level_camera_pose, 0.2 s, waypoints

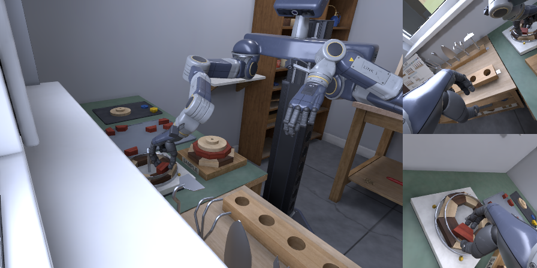R -106 455 738, 0 100 0, -92 0 39, 33, tips 15 23 124, 23 70 125, 5 71 125, -10 41 62, -22 40 57. L 286 298 699, 0 100 0, 67 0 75, 30, tips 15 -24 124, 24 -69 125, 7 -70 125, -10 -40 66, -22 -39 59. Base. Camera 533, 2 42 91, 100 -4 0
R474614434500600500408500539033t500500500i500500500m500500500r500500500l500500500 L571575425500600500567500575030t500500500i500500500m500500500r500500500l500500500 B500500500

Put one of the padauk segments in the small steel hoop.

R473613434500600500408500539034m502505501r500500502l500500501 Ll501500500
